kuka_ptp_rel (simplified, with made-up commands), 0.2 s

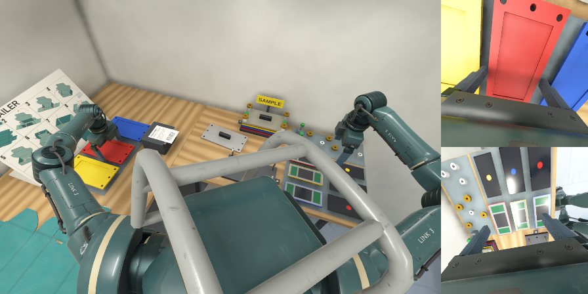R joints 107 57 -97 84 -83 98 -52, 503 -368 1052, 1 -2 -100, -98 19 -1, 110. L joints 95 54 -120 46 -69 74 -114, 524 549 889, 0 0 -100, 98 -21 0, 110. Torso joints 390. Base. Camera -32 15 1654, 63 5 -77, 11 -99 2

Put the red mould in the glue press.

L: PTP_REL {A1 -0.50, A2 -0.32, A3 -0.09, A4 -0.14, A5 -0.24, A6 -0.35, A7 -0.26}
